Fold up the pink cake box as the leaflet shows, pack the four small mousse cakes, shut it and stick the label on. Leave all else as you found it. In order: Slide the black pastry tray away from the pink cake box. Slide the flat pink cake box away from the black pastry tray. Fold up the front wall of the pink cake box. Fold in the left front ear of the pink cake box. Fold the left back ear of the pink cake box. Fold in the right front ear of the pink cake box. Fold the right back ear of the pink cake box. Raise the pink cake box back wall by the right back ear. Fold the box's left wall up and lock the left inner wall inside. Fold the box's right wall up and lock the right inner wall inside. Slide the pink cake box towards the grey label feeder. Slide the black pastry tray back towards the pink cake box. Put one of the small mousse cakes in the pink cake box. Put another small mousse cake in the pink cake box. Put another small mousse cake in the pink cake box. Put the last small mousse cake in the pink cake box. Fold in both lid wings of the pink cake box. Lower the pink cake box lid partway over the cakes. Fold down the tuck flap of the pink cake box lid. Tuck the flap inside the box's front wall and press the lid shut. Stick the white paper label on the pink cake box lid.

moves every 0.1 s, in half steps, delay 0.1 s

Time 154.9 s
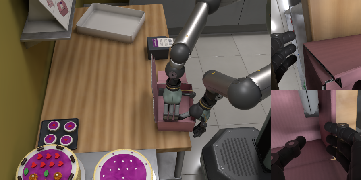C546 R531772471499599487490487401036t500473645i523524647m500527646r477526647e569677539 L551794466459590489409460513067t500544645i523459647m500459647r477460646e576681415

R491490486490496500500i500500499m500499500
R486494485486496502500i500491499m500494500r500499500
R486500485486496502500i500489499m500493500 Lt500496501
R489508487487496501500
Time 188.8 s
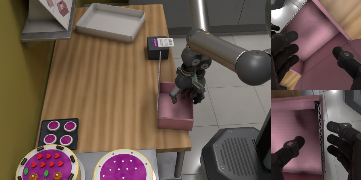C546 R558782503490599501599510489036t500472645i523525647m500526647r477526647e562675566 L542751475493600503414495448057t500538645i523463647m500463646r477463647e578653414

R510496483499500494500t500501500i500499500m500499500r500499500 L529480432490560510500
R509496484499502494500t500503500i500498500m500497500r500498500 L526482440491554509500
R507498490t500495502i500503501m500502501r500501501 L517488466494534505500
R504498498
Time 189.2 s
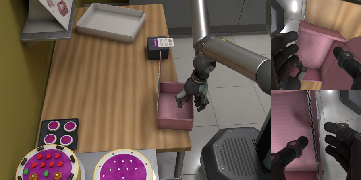C546 R560782499494600501599506488027t500478644i523522646m500522646r477523646e562676562 L548748461486599502402486488058t500539645i523463647m500463646r477463647e588649401

hold
Ri500501500
hold
hold
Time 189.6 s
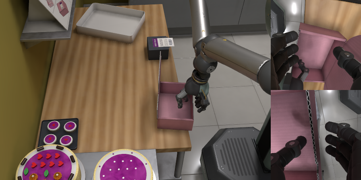C546 R559782499494600501599506488031t500475645i523524647m500524647r477524646e562676562 L548748461486599501401486490058t500539645i523463647m500463646r477463647e589649400

L506498499
hold
hold
hold
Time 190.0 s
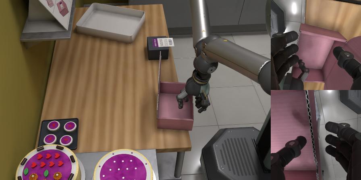C546 R560782498494600501599506488032t500475645i523524647m500524647r477524646e562676562 L548748461486599501402486490058t500539645i523463647m500463646r477463647e589649399

Rt500503500i500497500m500497500r500497500 L509494481493524503500e511490491
Rt500505500i500495500m500495500r500495500 L514490461486546505500e524488478
Ri500495500m500495500 L512488459483552507500e520488482
Rt500505500i500495500m500495500r500495500 L508490469481550506500e510486497
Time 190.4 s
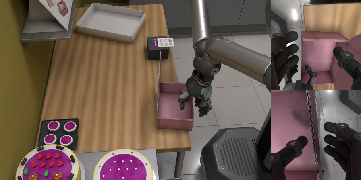C546 R560782499494600501599506488026t500478645i523521647m500521647r477520646e562676562 L549746455483599499402483512058t500539645i523463647m500463646r477463647e592647397

Rt500505500i500495500m500495500r500495500 L501494478476548505500
Rt500505500i500495500m500495500r500495500 L495498486474548506500
Rt500505500i500495500m500495500r500495500 L493498490474546506500
Rt500505500i500495500m500495500r500495500 L494498488474544506500
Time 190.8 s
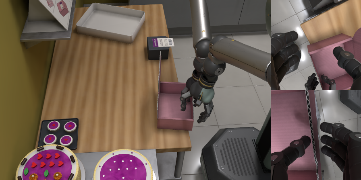C546 R560782499494600501599506488015t500483645i523515647m500515647r477515646e562676562 L549746450476597489415485550058t500539645i523463647m500463646r477463647e592644398

Rt500505500i500495500m500495500r500495500 L495498489474544506500
R499498504t500505500i500495500m500495500r500495500 L495498489474546506500
R482498524500498500500t500505500i500495500m500495500r500495500 L491500489475544507500e489494519
R464498543500496500500t500505500i500495500m500495500r500495500 L484504491475542507500
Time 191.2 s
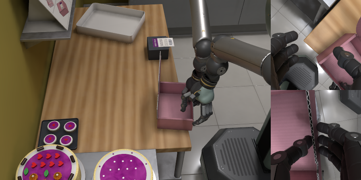C546 R559782499494600501599506488004t500488645i523509647m500510647r477510647e562676562 L547746447467592480437494578058t500539645i523463647m500463646r477463647e590643401

R455498552t500501500i500499500m500499500r500499500 L475506494476538505500
R454500556500496500500t500505498i500499499m500498499r500497498 L466508495479536505500
R456500554500496500500t500509495i500497498m500496497r500495497e499486539 L457510494482534504500
R455498552500496500500t500512494i500495497m500494497r500493497 L452514495482530504500
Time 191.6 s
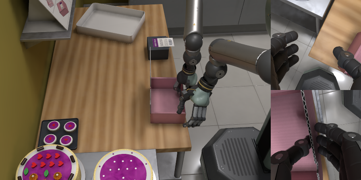C546 R549782510494600501599506491000t500490645i523507646m500508647r477509647e562674572 L540747445457587476462506592058t500539645i523463647m500463646r477463647e588643404

R455498552500496500500 L442516498484528505500e485524511
R457500553500496500500t500511495i500494498m500493498r500493498 L437520501485526504500e488542503
R455496552r500493497 L432520502488524503500e488548499
R458496551500496500500 L430520501488524503500e487552498
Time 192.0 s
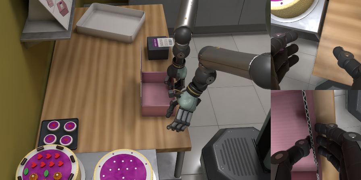C546 R539782521494600501600506494000t500491644i523507646m500507646r477508647e562672580 L526752444450583476482517597058t500539645i523463647m500463646r477463647e585648405

R458498551 L428522500486524505500
R455498552500496500500 L428522500486524505500
R455498552 L429520503488524503500
R455496552499496502500 L429520503488524503500e486536512
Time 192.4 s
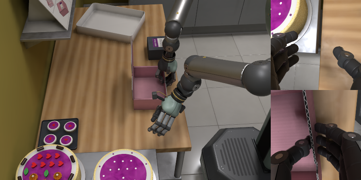C546 R529782532495600500600505497000t500491644i523506646m500507647r477508646e563671586 L509757444444579477499527596058t500539645i523463647m500463646r477463647e582656407

R458498551 L430522501488524503500e486540512
R458498551502496501500 L431520500488522503500
R456498550502496501500 L428518500486524505500
R456496550500496500500 L430520501486524505500
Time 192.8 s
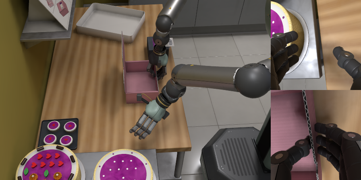C546 R519782543494600500600506500000t500491644i523506646m500507647r477508646e563670591 L493762444438576479514537592058t500539645i523463647m500463646r477463647e578662410

R457498553500496500500 L430522501488524503500
R457498553 L429522503488524503500
R458498551499496502500e498498496 L428520500486524505500
R462496546e497500493 L436518500488522503500
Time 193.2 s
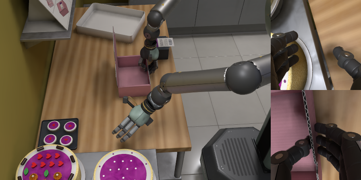C546 R510782553495600500600505502000t500491644i523506646m500507647r477508646e564670593 L479767444434573483528545585058t500539645i523463647m500463646r477463647e574667418

R477496528502498501500 L462510502493514503500
R494498508
L503496500
L504496498
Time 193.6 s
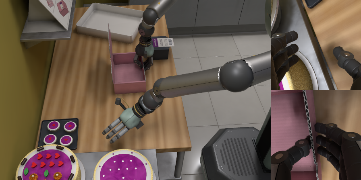C546 R504782560495600500600505504000t500491644i523506646m500507647r477507646e564670592 L469770444431571486536550579058t500539645i523463647m500463646r477463647e572670423

hold
hold
Rt500506498i500497499m500497499r500497499
Rt500499500i500500501m500499500r500499500
Ri500501500m500501500r500501500
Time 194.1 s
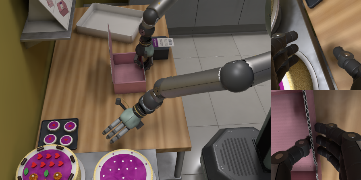C546 R504782559494600500600506504000t500491644i523506646m500507647r477507646e564670592 L469769444431571486536550579058t500539645i523463647m500463646r477463647e572670423

hold
Rt500500499i500501499m500501499r500501499
Rt500499500i500502500m500502500r500502500
Rt500495500i500505500m500505500r500505500
Rt500491500i500509500m500509500r500508500
Rt500489500i500512500m500512500r500511500
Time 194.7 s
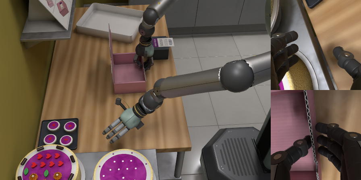C546 R504782559494600500600506504005t500487645i523509646m500510647r477510646e564670592 L469769444431571486536550579058t500539645i523463647m500463646r477463647e572670423

Rt500488500i500513500m500513500r500512500
Rt500488500i500513500m500512500r500512500
Rt500487500i500512500m500512500r500512500
Rt500487500i500512500m500512500r500512500
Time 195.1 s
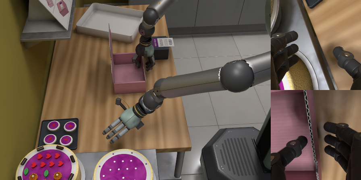C546 R505782559494600500600506504031t500475645i523523646m500524647r477523646e564670592 L469769444431571486535550579058t500539645i523463647m500463646r477463647e572670423

Rt500489500i500511500m500511500r500511500
Rt500493500i500507500m500507500
hold
hold
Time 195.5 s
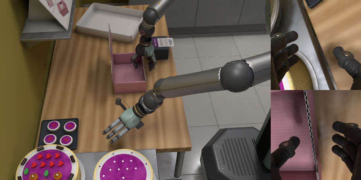C546 R504782559494600500600506504057t500462645i523536646m500536647r477536646e564670592 L469769444431571486535550579058t500539645i523463647m500463646r477463647e572670423

hold
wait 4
R504484501
R506462502
R506444502
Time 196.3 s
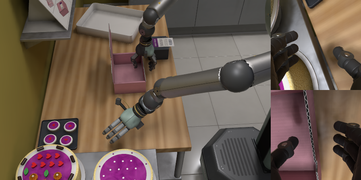C546 R505781559494600500600506504059t500461645i523537646m500537647r477538646e564669593 L469769444431571486536550579058t500539645i523463647m500463646r477463647e572670423

R509440501
R509440501
R507440500
R506454499
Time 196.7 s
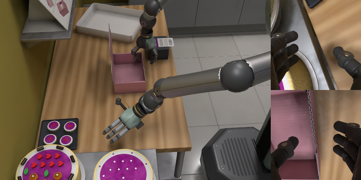C546 R506769560494600500600506504059t500461645i523537646m500537647r477538646e565661597 L469769444431571486535550579058t500539645i523463647m500463646r477463647e572670423

R504478501
hold
hold
hold
R504500498
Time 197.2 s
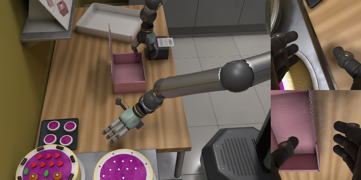C546 R506763560494600500600506504059t500461645i523537646m500537647r477538646e566658598 L469769444431571486536550579058t500539645i523463647m500463646r477463647e572670423

R507498497 B501499500
R508498496 B503498500
R510498497 B504497500
R511500495 B505497500
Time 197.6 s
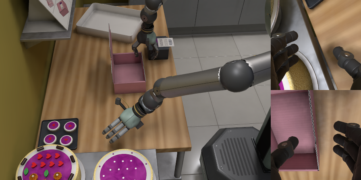C546 R506763559494600500600506504059t500461645i523537646m500537647r477538646e565658598 L469769444431571486535550579058t500539645i523463647m500463646r477463647e571670424

R512500494 B505496500
R516498492 B506496500
R519498491 B507495500
R520498490 B508494500
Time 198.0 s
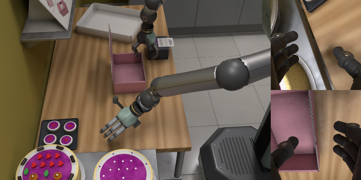C546 R506763559494600500600506504059t500461645i523537646m500537647r477538646e563658600 L466769446431571486536550579058t500539645i523463647m500463646r477463647e569670425

R521498488 B509493500
R523498489 B510493500
R524500488 B510493500
R525500486 B511493500
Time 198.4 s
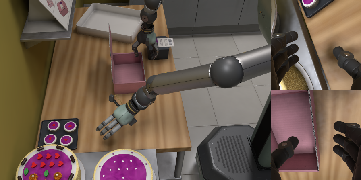C546 R506763559494600500600506504059t500461645i523537646m500537647r477538646e560657604 L462769449431571486535550579058t500539645i523463647m500463646r477463647e565670428

R528498486 B511492500
R528498486 B512491500
R529498484 B512491500
R529498484 B513491500
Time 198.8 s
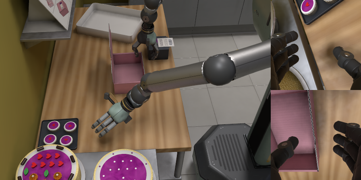C546 R507763559494600501600506504059t500461645i523537646m500537647r477538646e555657609 L457769452431571486535550579058t500539645i523463647m500463646r477463647e560670431

R530500482e499496494 B513491500
R530500482 B514491500
R531498481 B514490500
R530496482 B514490500
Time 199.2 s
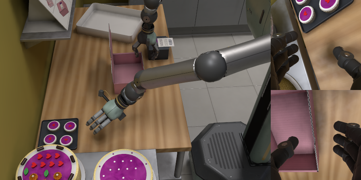C546 R507763559494600500600506504059t500461645i523537646m500537647r477538646e549656612 L451769456431571486536550579058t500539645i523463647m500463646r477463647e554670435

R532498483 B513490500
R532500483 B513490500
R531498481 B514490500
R530498482 B514491500
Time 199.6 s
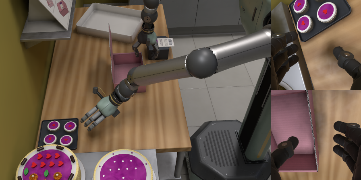C546 R507763560494600501600506504059t500461645i523537646m500537647r477538646e543656616 L445769460431571486535550579058t500539645i523463647m500463646r477463647e548670439

R527500483 B513491500
R530500482 B513491500
R529498484 B513491500
R528498486 B512491499
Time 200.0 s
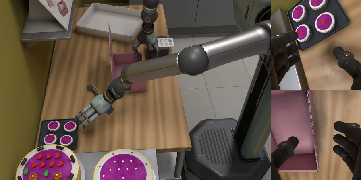C546 R507763559494600501600506504059t500461645i523537646m500537647r477538646e536656619 L439770464431571486536550579058t500539645i523463647m500463646r477463647e542670443

R528498486 B511492500
R525500486 B511492500
R523500485 B510493500
R522498486 B509493500
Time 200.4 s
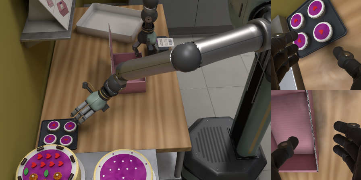C546 R507763560494600501600506504059t500461645i523537646m500537647r477538646e531657621 L433769468431571486536550579058t500539645i523463647m500463646r477463647e536670447

R523498489 B509494500
R521498491 B509494500
R516500492 B507495500
R514498491e497498493 B506495500
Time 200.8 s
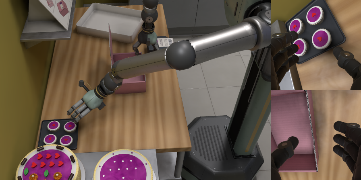C546 R507763560494600501600506504059t500461645i523537646m500537647r477538646e526657622 L429769470431571486536550579058t500539645i523463647m500463646r477463647e532670449

R515498493e499494492 B505496500
R514498495 B505497500
R511498495 B504498500
R506498495 B503498500
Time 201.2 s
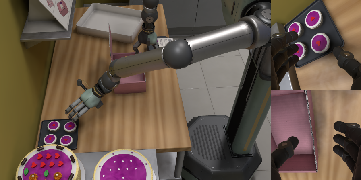C546 R507763560494600501600506504059t500461645i523537646m500537647r477538646e524656623 L427769472431571486536550579058t500539645i523463647m500463646r477463647e530670451

hold
hold
hold
hold
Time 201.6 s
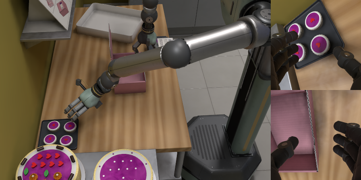C546 R507763560494600501600506504059t500461645i523537646m500537647r477538646e523656623 L427770472431571486536550579058t500539645i523463647m500463646r477463647e529670451

hold
hold
hold
hold
R493482544499500504500 L490516497
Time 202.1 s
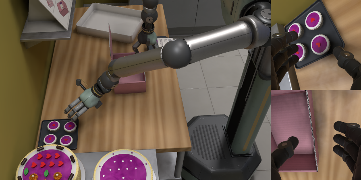C546 R507763560494600501600506504059t500461645i523537646m500537647r477538646e523656623 L427769472431571486536550579058t500539645i523463647m500463646r477463647e529670451

R482464586500500507500 L475536494
R478458602500502507500 L474544496
R478458605500502507500 L477538498
R479458604500500507500e553478588 L488534496
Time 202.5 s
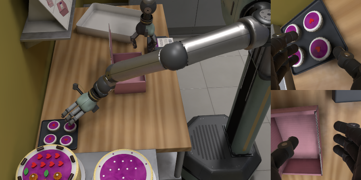C546 R504757574490600500599510504059t500461645i523537646m500537647r477538646e528652636 L422776471431571486536550579058t500539645i523463647m500463646r477463647e528677456

R480458599500500507500e558480584 L498528499
R480458599500502507500e559488575 L504524498
R480460592500500507500e558492567 L504522498
R488476558 L503512500
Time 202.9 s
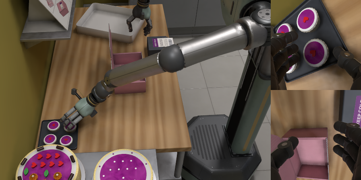C546 R499748596485599499599515503059t500461645i523537646m500537647r477538646e542648656 L420783471431571486536550579058t500539645i523463647m500463646r477463647e527684461

R496492519
Lt500503500
hold
L502504497t500505501
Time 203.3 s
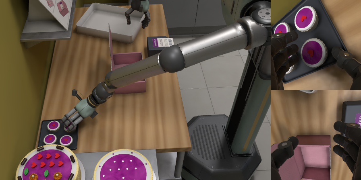C546 R497745604483599499598517503059t500461645i523537646m500537647r477538646e547648661 L420784471431571486536550579056t500536644i523463647m500463646r477463647e527685461

Lt500505501
R501498498 Lt500505501
R501496496 Lt500506501
hold
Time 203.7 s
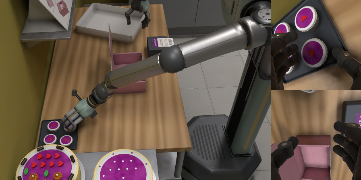C546 R497745603483599499598517503059t500461645i523537646m500537647r477538646e546648661 L420784471431571487536550579056t500537644i523463647m500463646r477463647e527685461

hold
Lt500507501
hold
L510504500
L519504504t500507501
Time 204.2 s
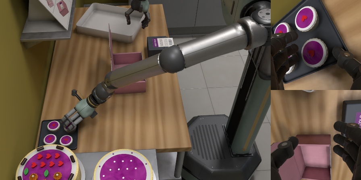C546 R497745603483599499598517503059t500461645i523537646m500537647r477538646e546648661 L420784471431571487536550579057t500538645i523463647m500463646r477463647e527685461

L533504509t500507501
R503498500 L545504513t500508501
L550504519
L551504525
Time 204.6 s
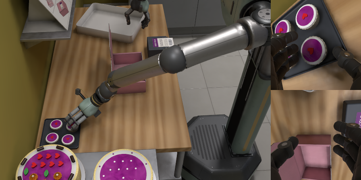C546 R497745603483599499598517503059t500461645i523537646m500537647r477538646e546648661 L424784472430570486535550579057t500538645i523463647m500463646r477463647e528682457

L550504529
L548504532
L547506534
L546506536t500508500
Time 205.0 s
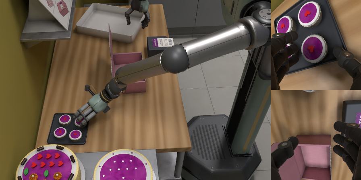C546 R497745603483599499598517503059t500461645i523537646m500537647r477538646e546648661 L435784478430570486535550579058t500539645i523463647m500463646r477463647e529678454

L541506532t500508500
L534506525
L524506518
hold
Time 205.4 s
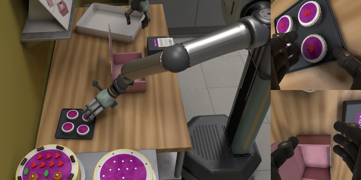C546 R497745603483599499598517503059t500461645i523537646m500537647r477538646e546648661 L442784485430570486535550579058t500539645i523463647m500463646r477463647e529677453

Lt500509500
hold
hold
L504482501
L501458498
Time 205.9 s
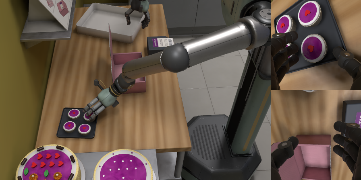C546 R497745603483599499598517503059t500461645i523537646m500537647r477538646e546648661 L443784486431571486535550579059t500539645i523463647m500463646r477463647e529677453

L484442488503504500500t500504500
L469442478510510497500t500496500
L453448466515514496500t500494500
L443450456521518495500t500494500
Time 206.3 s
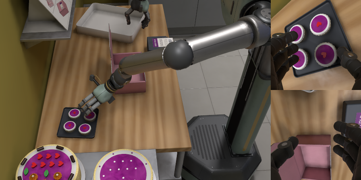C546 R497745603483599499598517503059t500461645i523537646m500537647r477538646e546648661 L438773483431572493540546579064t500544645i523463647m500463646r477463647e530670449

L437450454524520495500e511486478
L437450454522520494500e500488500
L437450457521518495500e493500513
L441452462520518497500e490512520
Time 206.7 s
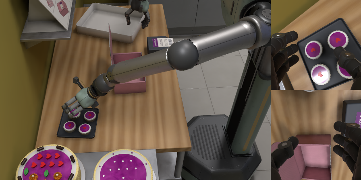C546 R497745603483599499598517503059t500461645i523537646m500537647r477538646e546648661 L424762473435575514553531579059t500540645i523463647m500463646r477463647e533666444

L466470475514512498500
L491486491
hold
hold
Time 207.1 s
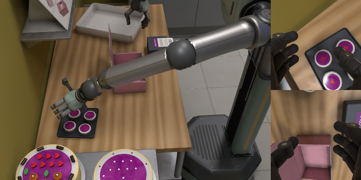C546 R497745603483599499598517503059t500461645i523537646m500537647r477538646e546648661 L417757469438574525559524577059t500540645i523463647m500463646r477463647e532667446

L504500501
hold
hold
L503500500
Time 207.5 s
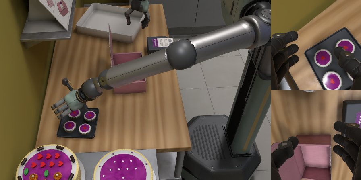C546 R497745603483599499598517503059t500461645i523537646m500537647r477538646e546648661 L417757469437574525559524577059t500540645i523463647m500463646r477463647e532667446

hold
hold
hold
R503502500 L504502501
R503516500e495518496 L504516501e496524509
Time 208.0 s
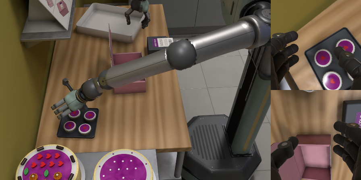C546 R497745603483599499598517503059t500461645i523537646m500537647r477538646e546648661 L417757469437574525559524577059t500540645i523463647m500463646r477463647e532667446

R503534500e495534496 L503534500e496542509
R500546500e495544496 L503546500e496554509
R500544500e495544496 L500542500e496552509
R503538500e497540498 L503536500e497546508
